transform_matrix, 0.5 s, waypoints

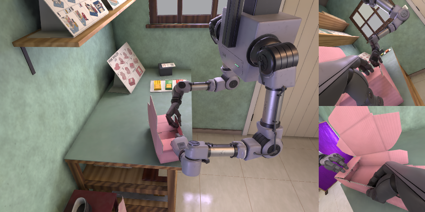R 302 -73 862, -26 81 -53, 96 20 -18, 1, tips 15 38 124, 21 54 125, 5 54 125, -11 54 122, -29 53 108. L 338 112 874, 1 -55 -84, -1 84 -55, 70, tips 15 -5 124, 24 -89 125, 5 -90 125, -11 -40 66, -27 -37 60. Base. Camera 553 811 1653, -13 -80 -58, -98 19 -4
right matrix: 0.045 0.963 -0.264 0.302 0.556 0.196 0.808 -0.073 0.830 -0.183 -0.527 0.862; gripper: 0.001; thumb: 0.015 0.038 0.124; index: 0.021 0.054 0.125; middle: 0.005 0.054 0.125; ring: -0.011 0.054 0.122; little: -0.029 0.053 0.108
left matrix: -1.000 -0.008 0.005 0.338 -0.009 0.838 -0.546 0.112 0.000 -0.546 -0.838 0.874; gripper: 0.070; thumb: 0.015 -0.005 0.124; index: 0.024 -0.089 0.125; middle: 0.005 -0.090 0.125; ring: -0.011 -0.040 0.066; little: -0.027 -0.037 0.060
base: 0.000 0.000 0.000

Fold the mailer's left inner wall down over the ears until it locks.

right matrix: 0.046 0.963 -0.266 0.303 0.557 0.196 0.807 -0.073 0.829 -0.185 -0.527 0.862; gripper: 0.014; thumb: 0.016 0.031 0.124; index: 0.022 0.062 0.125; middle: 0.005 0.062 0.125; ring: -0.012 0.063 0.122; little: -0.030 0.059 0.108
left matrix: -1.000 -0.008 0.005 0.338 -0.009 0.839 -0.544 0.112 0.000 -0.544 -0.839 0.873; gripper: 0.068; thumb: 0.015 -0.004 0.124; index: 0.024 -0.088 0.125; middle: 0.005 -0.087 0.125
